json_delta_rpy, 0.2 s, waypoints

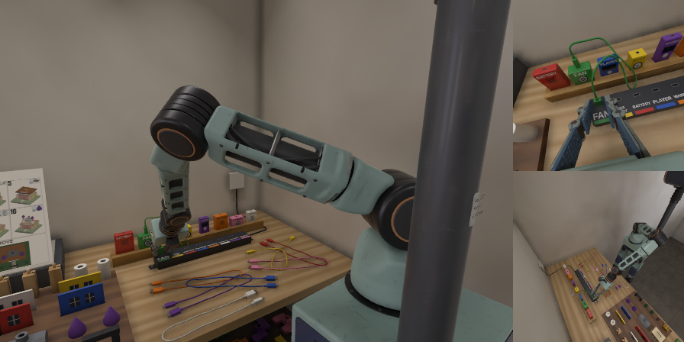R 704 172 60, 71 -6 -71, -7 -100 1, 28. Camera -192 448 518, 78 -58 -22, -59 -80 0

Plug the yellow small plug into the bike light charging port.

{"arm": {"position": {"x": 0.0, "y": 0.2, "z": -0.8}}}
